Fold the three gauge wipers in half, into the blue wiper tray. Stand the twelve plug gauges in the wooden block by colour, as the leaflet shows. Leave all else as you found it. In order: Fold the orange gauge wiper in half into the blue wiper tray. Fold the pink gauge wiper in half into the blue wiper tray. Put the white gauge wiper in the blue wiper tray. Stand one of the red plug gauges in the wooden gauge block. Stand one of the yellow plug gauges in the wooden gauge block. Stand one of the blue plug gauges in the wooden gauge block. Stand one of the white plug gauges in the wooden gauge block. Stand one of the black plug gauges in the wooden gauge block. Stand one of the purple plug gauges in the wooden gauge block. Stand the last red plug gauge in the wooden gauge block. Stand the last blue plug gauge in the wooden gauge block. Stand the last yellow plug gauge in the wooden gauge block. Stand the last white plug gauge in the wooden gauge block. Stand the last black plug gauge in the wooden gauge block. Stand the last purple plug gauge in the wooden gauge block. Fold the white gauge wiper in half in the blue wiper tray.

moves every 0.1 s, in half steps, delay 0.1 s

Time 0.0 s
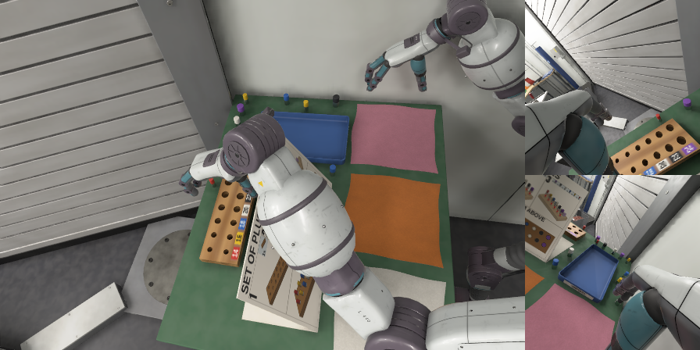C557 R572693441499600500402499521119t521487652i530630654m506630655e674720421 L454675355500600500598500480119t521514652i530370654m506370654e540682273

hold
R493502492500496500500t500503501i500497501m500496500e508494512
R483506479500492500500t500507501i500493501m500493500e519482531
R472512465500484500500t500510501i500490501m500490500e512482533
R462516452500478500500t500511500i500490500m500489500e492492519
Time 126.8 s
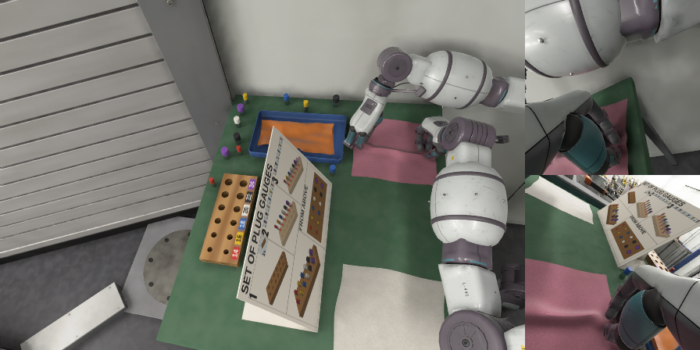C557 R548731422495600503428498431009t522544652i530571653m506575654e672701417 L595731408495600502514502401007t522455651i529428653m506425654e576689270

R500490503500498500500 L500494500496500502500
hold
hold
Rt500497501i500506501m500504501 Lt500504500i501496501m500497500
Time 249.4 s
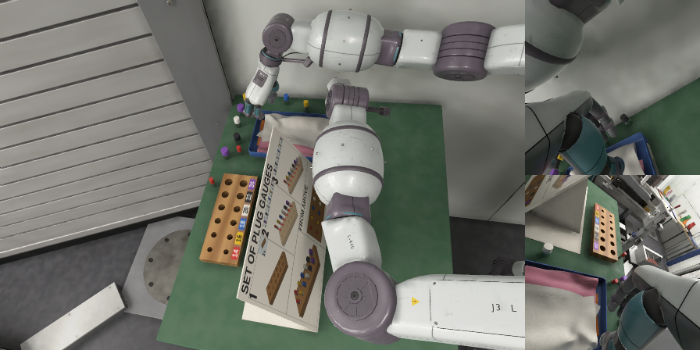C557 R475706446496595530431519430036t522529654i530586654m506586654e599651420 L528705433488598517497517401036t521470653i530414654m506413654e524655284

R502492497499500502500 L505486465498498499500
R507484495499504502500 L507476447498496496500
R512482492499506502500 L510470433497496495500
R521480486498510503500 L511466422494496495500
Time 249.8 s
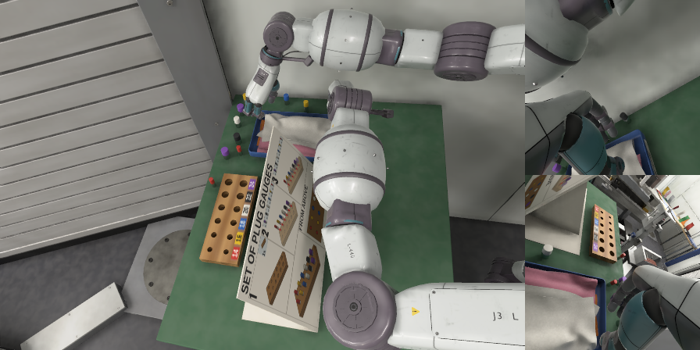C557 R476704445496595530430518431036t522529654i530586654m506586654e601653422 L530702425489598516499516401036t521470653i530414654m506413654e522654275

R531482481496514502500 L512462415492494494500
R540482478495518503500 L511464412492494494500e486474428
R545484472496522505500 L510464413492494494500e488472429
R555490467496526505500 L510466416492492494500e491474431
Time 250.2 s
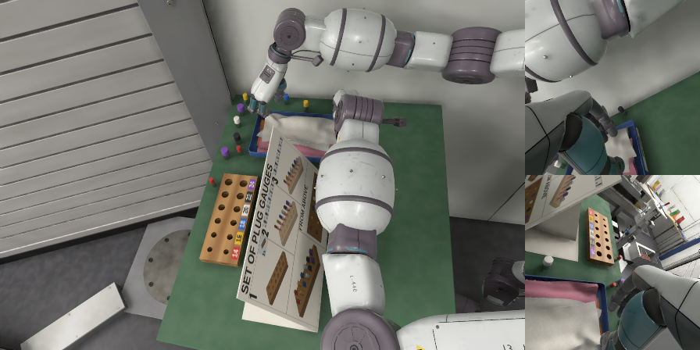C557 R482700441496596527422515439036t521529654i530586654m506586654e612663425 L532694407492599512503512401036t521470653i530414654m506413654e519650260

R561496462493530505500e566566501 L510472421492492494500e493478438
R561500465490532503500 L505478435492492494500
R555502467489534501500 L503482451494494495500
R549502470490534500500 L503488464494494495500
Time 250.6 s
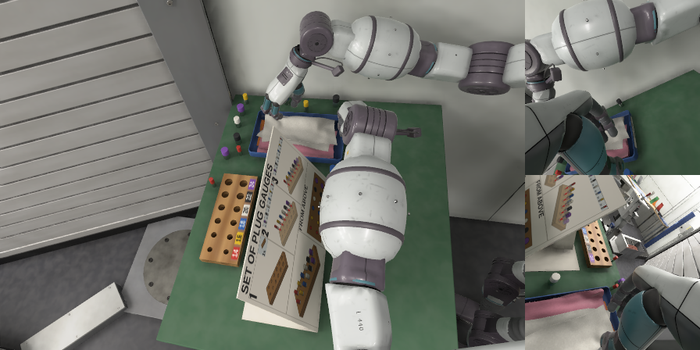C557 R493699434498597524412510454036t522529654i530586654m506586654e622673425 L534689393495600508509508401036t521470653i530414654m506413654e519647250

R548504472490532500500 L502492468495494496500
R550502473489532501500 L502492471495496496500
R551504471489532501500 L504492473496496499500
R551502471490532503500 L503490474496496499500
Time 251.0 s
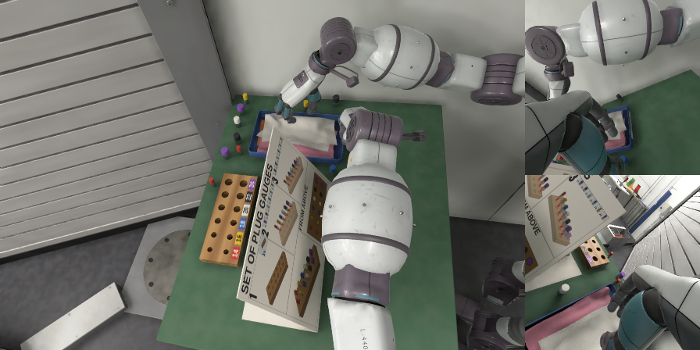C557 R504699428502599516403506475036t521529654i530586654m506586654e632682423 L534687386497600505513505401036t521470653i530414654m506413654e519645244

R552504470490532503500 L502492476497496498500
R555504470490532503500 L500492477497496498500
R557504466490532503500 L502494478497496498500
R564504464490532503500 L501494480497496498500
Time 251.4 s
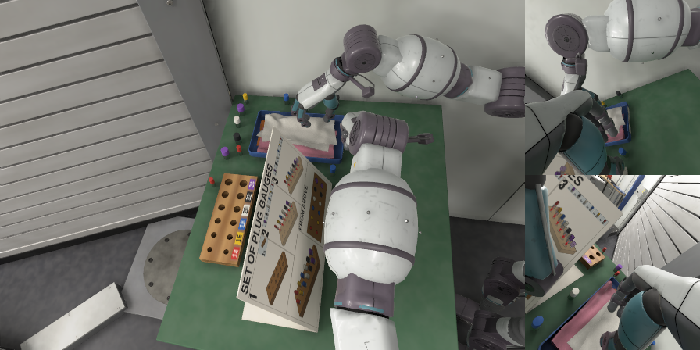C557 R515700421503600508400503498036t521529654i530586654m506586654e642691419 L535686380498600503516503401036t521470653i530414654m506413654e519644241

R568506462492532504500 L502496481497496498500
R575508457493530502500 L502496484497496498500
R580508454496528502500 L501496486
R583510454497522500500 L499496492
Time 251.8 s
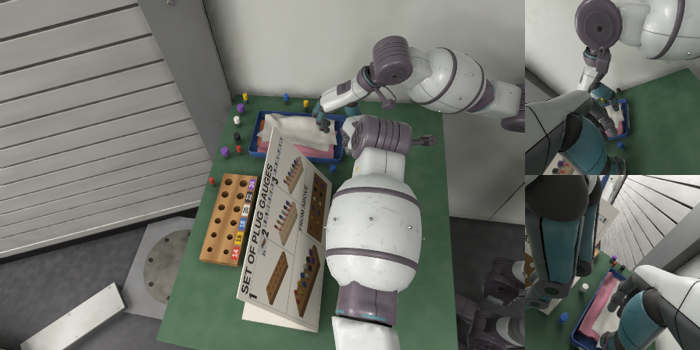C557 R531701412500600501403500523036t521529654i530586654m506586654e658702410 L535684376500600501519501402036t521470653i530414654m506413654e519642237

R583512454500518500500 L498498496500498500500
R583516454501516498500 L500498497
R583520454500514497500 L500498497499498502500
R582524455500512497500 L500498497
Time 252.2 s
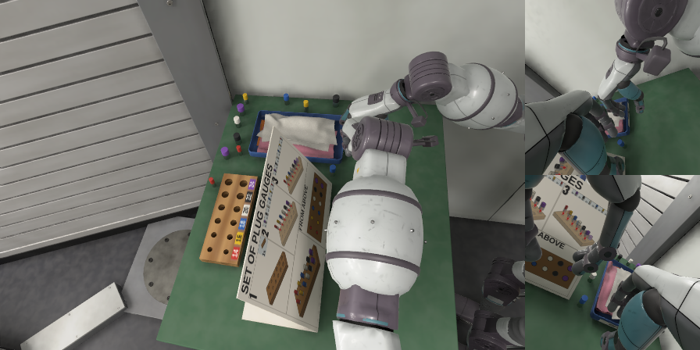C557 R546703404499600500406499535036t521529654i530586654m506586654e669707405 L535684375500600501520501402036t521470653i530414654m506413654e520642236

R582526455500510497500 L500498500500498500500
R582528455501508498500 L498498499
R581528457501508498500
R574528462
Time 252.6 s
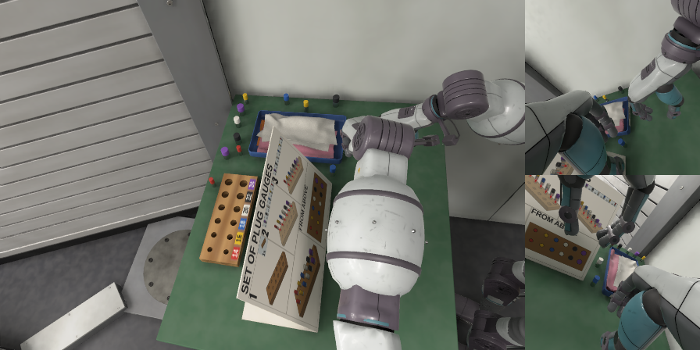C557 R564708395499600500409499542036t521529654i530586654m506586654e686711398 L535683375500600500521500402036t521470653i530414654m506413654e519642236

R563526466500504497500
R548520475 L500500500
R532514482
R516508492
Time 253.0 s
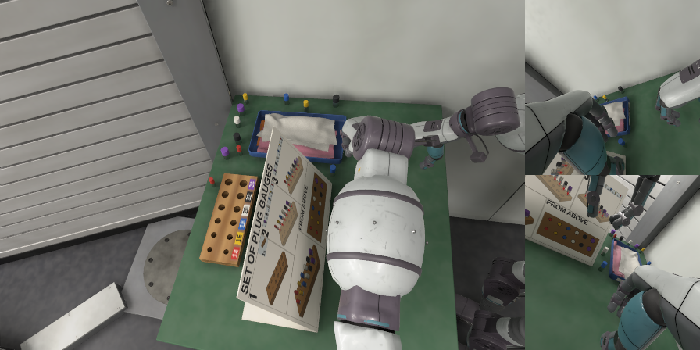C557 R577713388500600500411500545036t521529654i530586654m506586654e701712392 L535683375500600500521500402036t521470653i530414654m506413654e519642236

hold
hold
hold
Le493482499
